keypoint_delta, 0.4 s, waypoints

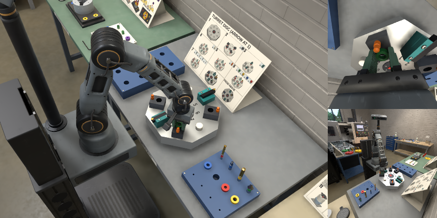R 82 1028 745, 0 100 0, -92 0 39, 30. Base. Camera 1153, 1 78 62, 100 -2 0

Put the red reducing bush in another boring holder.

R500500500511500495489500505 B500500500
